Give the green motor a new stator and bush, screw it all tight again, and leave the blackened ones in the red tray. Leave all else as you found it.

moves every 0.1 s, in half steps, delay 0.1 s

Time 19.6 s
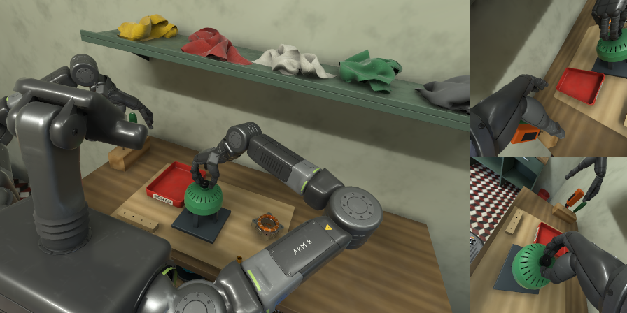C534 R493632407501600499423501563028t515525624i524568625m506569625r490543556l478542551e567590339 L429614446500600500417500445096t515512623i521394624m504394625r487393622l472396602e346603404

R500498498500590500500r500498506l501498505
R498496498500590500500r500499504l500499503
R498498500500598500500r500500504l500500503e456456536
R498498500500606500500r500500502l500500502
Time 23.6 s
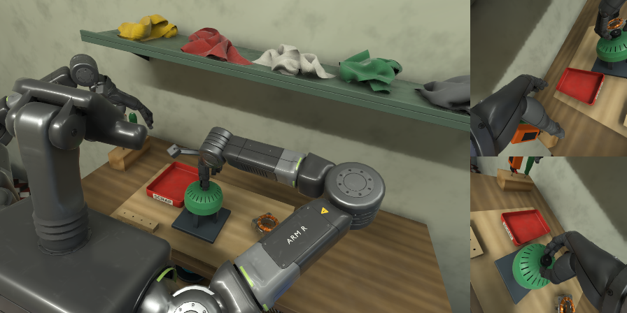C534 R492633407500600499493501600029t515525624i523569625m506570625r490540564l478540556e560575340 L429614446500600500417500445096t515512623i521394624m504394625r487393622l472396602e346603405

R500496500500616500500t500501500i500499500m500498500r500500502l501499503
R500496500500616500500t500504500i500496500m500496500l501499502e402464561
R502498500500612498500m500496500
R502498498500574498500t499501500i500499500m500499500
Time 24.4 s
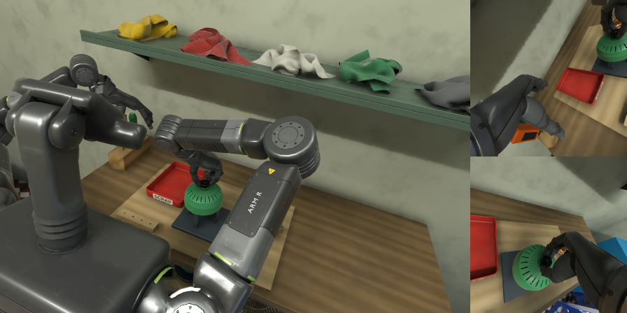C534 R492632408500600501588500547022t515528624i523565625m506565624r490540565l479539559e536565356 L429614446500600500417500445096t515512623i521394624m504394625r487393622l472396602e347603405

R502498498498480500500t501514496i500495499m499495498r500500497l501501497
R502498498498436500500t502515496i499494499m499494498r500500497e545506472
R501498496500402500500t501517495i499493498m500492497r500500497l500500498
R501498496502386500500t501518495i499492498r500500497l500500498e592530442
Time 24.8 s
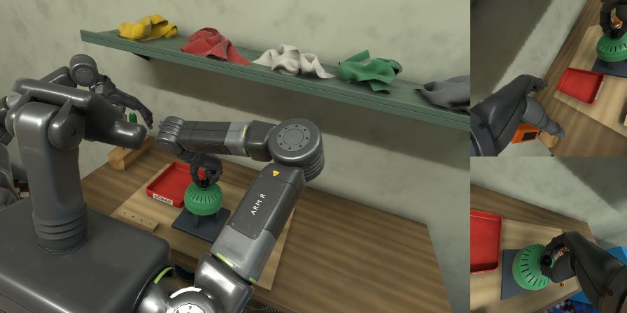C534 R492632408500600499577501563020t516529624i523564625m506565624r490540561l479540555e540565354 L428614446500600500417500445096t515512623i521394624m504394625r487393622l472396602e347603405

R501498496500386502500t501520493i499490497m500491497l500500498
R501498496500388502500t501522492i498489497m500490497r500501498l500501498e584552442
R501498496500394502500
R502498498502404500500t500521493i498490497r499501499l500501499
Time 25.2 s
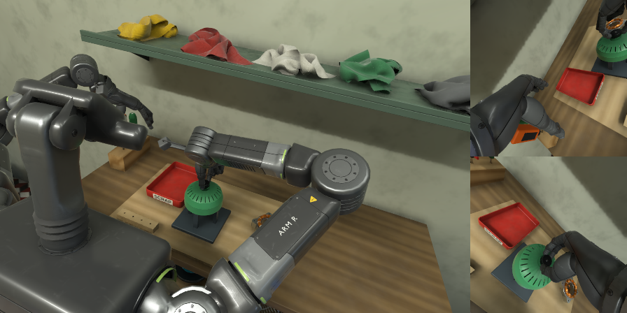C534 R492632407500600499508501600019t517530624i524564625m506565624r491540558l479540552e558574342 L429614446500600500417500445096t515512623i521394624m504394625r487393622l472396602e347603405

R502498498500408502500t499519493r499501499l500501499
R502498498500410502500t499517494i499491497m500491496
R502498498500410502500t499515495i499492498m500493497r500501499l500501499
R504498497500410500500t499513496i499494498m500494498r500502499
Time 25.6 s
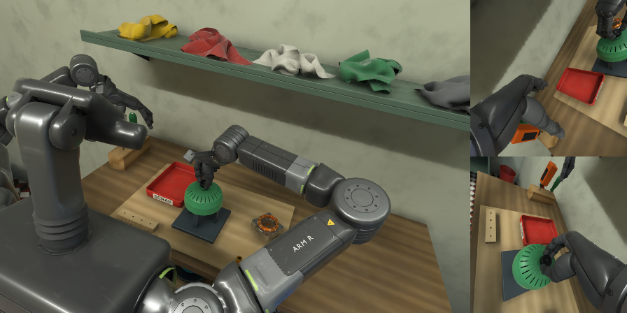C534 R492632407500600500444500583019t516530624i524564625m506564625r490541557l478541551e567585337 L429614446500600500417500445096t515512623i521394624m504394625r487393622l472396602e346603404

R504498497500404500500t498510497i499496499m500495499
R502500498502398500500t498509498
R502500498502390500500t498512496i499493498m500493497
R502500500500388500500t499515495i499492498m500492497e442524575
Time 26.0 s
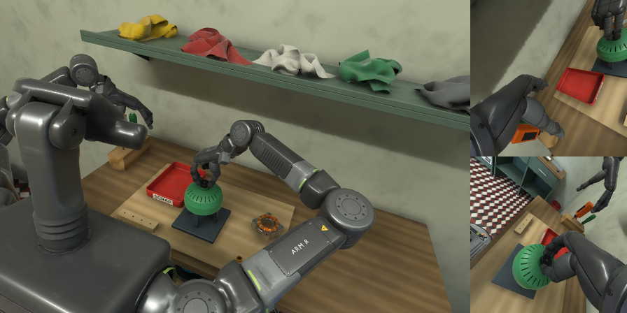C534 R493632407500600500404500529020t516530624i524565625m506565625r490543556l478542551e565596344 L429614446500600500417500445096t515512623i521394624m504394625r487393622l472396602e346603404

R502500500500384500500
R502498500502390500500t500514496i499493498m500493498
R502498498502456498500t500506499i499497499m500497499e469498529
R501500496500546498500t500499500i500501500m500501500
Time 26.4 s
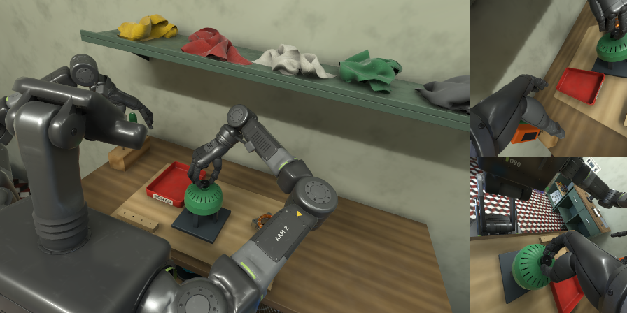C534 R493632408499600500413499451019t515530624i524564625m506565625r490543556l478542551e552601359 L429614446500600500417500445096t515512623i521394624m504394625r487393622l472396602e346603404

R503500495500602498500t499499500i500502500e568490433
R501498496502614500500t500499500i500502500m500502500
R500498498502616500500t500499500i500502500m500502500e556466423
R498498498502614500500
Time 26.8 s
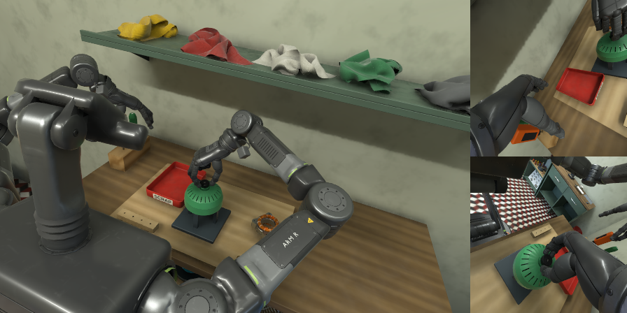C534 R493633407500600499400500501024t515528624i524566625m506567625r490543556l478542551e561599350 L429614446500600500417500445096t515512623i521394624m504394625r487393622l472396602e347603405

R498498498502606500500t500499500e523434442
R499498496502596502500t500499500
R500496498502588502500r500499501l500499501
R500496498500588502500t500499500r500499502
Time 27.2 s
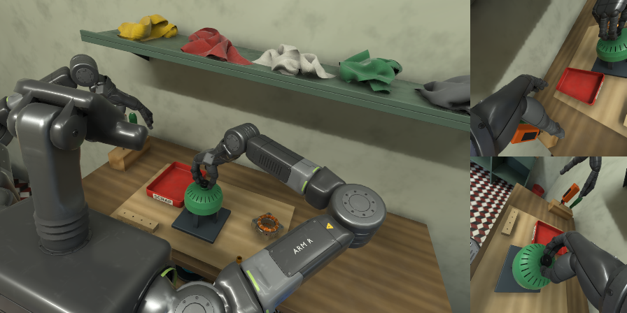C534 R493633407501600500428501570026t515527624i524568625m506568625r490543556l478542551e567587338 L429614446500600500417500445096t515512623i521394624m504394625r487393622l472396602e346603405

R498498498500590500500t500498500i500501500r500498506l501498505e469438506
R498498498500594500500m500501500r500500505l501499504
R498498498500602500500r500499503
R498498500500610500500r500500502l500500502
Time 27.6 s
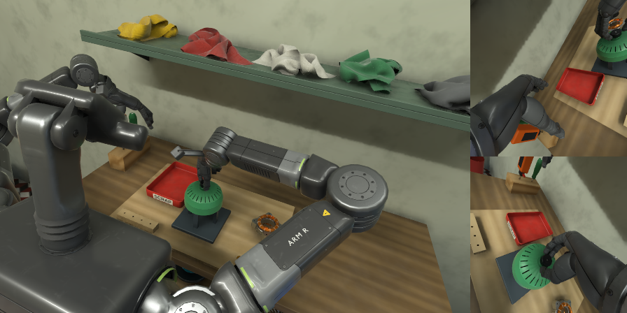C534 R493633407500600500484501599028t515525624i524568625m506569625r490541561l479540555e561575338 L429614446500600500417500445096t515512623i521394624m504394625r487393622l472396602e347603405

R500498500500614500500r500500502
R500496500500616500500t500504500i500496500m500495500r500499504l500499504
R500498500500616500500
R500498498500574498500
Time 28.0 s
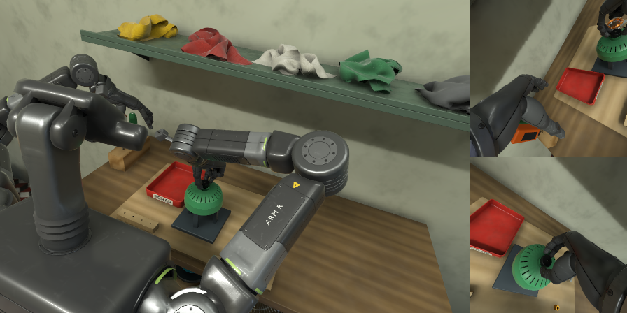C534 R492632408499600500560500580027t515526624i524568625m506568625r490541564l478540557e545566349 L429614446500600500417500445096t515512623i521394624m504394625r487393622l472396602e347603405

R501498496500490498500t501504499i499500500m500500499e502498498
R503498493498418500500t502512497i499496499m500495498r500500498l501501498
R505498493498388502500t502520493i498492497m500490495r500500497e592530442
R503500493500386500500t500521493i499491497m500490496r500500497l501500497
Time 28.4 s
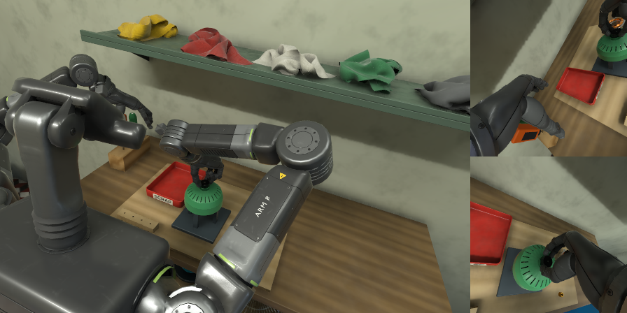C534 R492632408500600500563500577020t517529624i523564625m506565625r490540565l479539559e544566350 L428614446500600500417500445096t515512623i521394624m504394625r487393622l472396602e347603405

R503498495500388500500t498521493i499490497m500488496r500500497l500500498
R504498497500394500500t497520493r500500497l500500498e570558453
R504498497500400502500r500500497l500500498
R504498497500408502500t497519494i499492498m499489496r500500497l501501498
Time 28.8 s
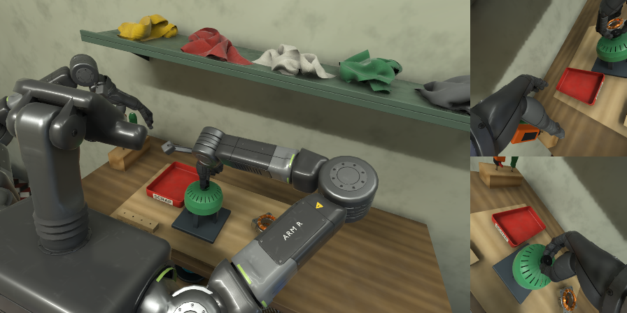C534 R492632407501600499481501598017t518531623i524563624m506565625r490540561l479540555e563578338 L429614446500600500417500445096t515512623i521394624m504394625r487393622l472396602e347603405

R504498497500412502500t496516495i499493498m499491497l500501498
R504498499500410502500t496513496i499494499m500493498r500501497l500501498
R506498499500408502500t496510497i499496499m500494498l500500498
R506500501500404502500t496508497i499497499m500495498l500501498
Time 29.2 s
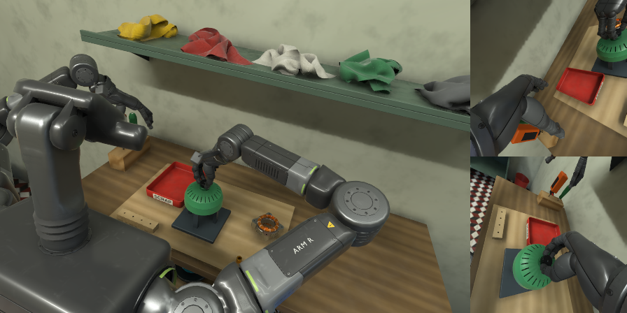C534 R492632407501600500426501567018t516531624i524563625m506565625r490540558l479541553e567590339 L429614446500600500417500445096t515512623i521394624m504394625r487393622l472396602e347603405

R504500501498398502500t496505498i499499499m500496498r499501499
R504500501498390500500m500495498e459540568
R504500501500384502500t496508498i500496499m500493498r500502500
R502498502500384502500t497515495i499492498m500490496e429516580
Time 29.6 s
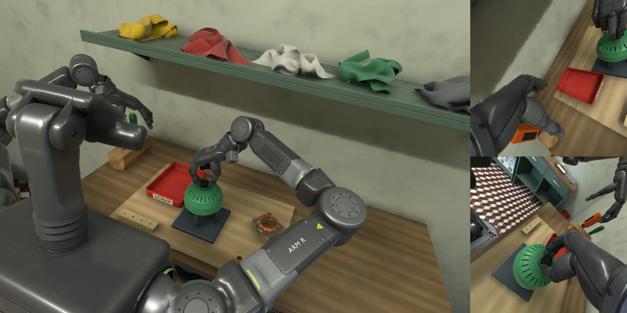C534 R493632407501600500401501510019t516530623i523564625m506566625r490541556l478542551e563597348 L429614446500600500417500445096t515512623i521394624m504394625r487393622l472396602e347603405

R502498502498390500500t498517495i499491498m500489496r500501500
R500498500498456500500t499507498i499497499m500495498
R500500498498544500500t500499500i500501500m499500500r500499500e529500474
R500498498500600502500t500498500i500503500m499502500
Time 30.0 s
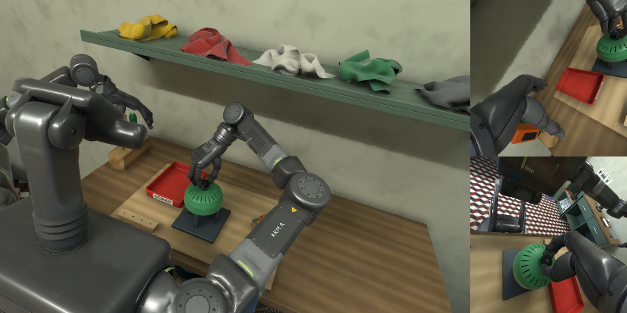C534 R493632407501600500414501448018t516531624i524563625m507566625r490543557l478542551e551600360 L428614446500600500417500445096t515512623i521394624m504394625r487393622l472396602e346603404

R500498498500616502500t500498500i500503500m500502500e568480423
R500498498500616502500m500501500
R498496498500614502500e540448428
R497496496500606502500t500499500i499500500
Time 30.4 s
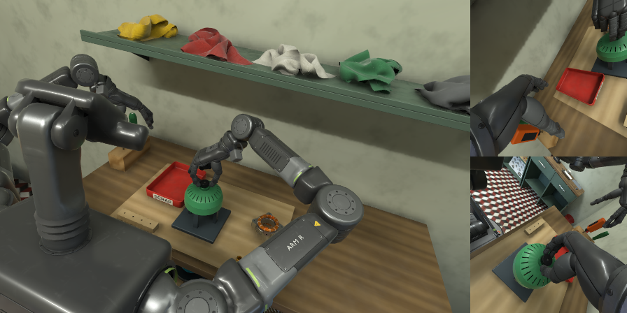C534 R493633407501600500402501521024t516528624i524567625m506568625r490542557l478542551e564596346 L429614446500600500417500445096t515512623i521394624m504394625r487393622l472396602e347603405

R497496496502596502500e509436455
R497500496502590502500
R500498500500590502500
R500496500500590502500e468438504
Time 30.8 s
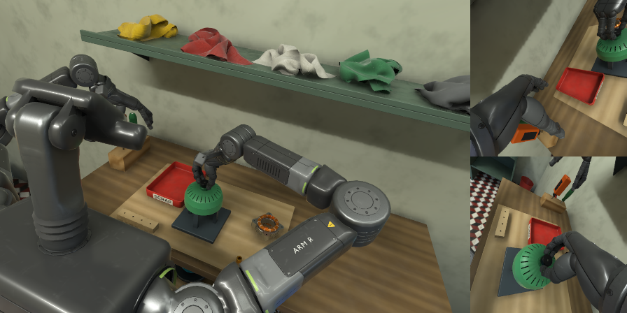C534 R493633407501600500440500580025t515528624i523567625m506569625r490542557l478542551e566583336 L429614446500600500417500445096t515512623i521394624m504394625r487393622l472396602e346603405

R498496498500594500500i500499500e458444523
R498496498500602500500t500499500i501500500r500499502l500499501
R498498500500610500500
R500498502500614500500l500499501e411452561
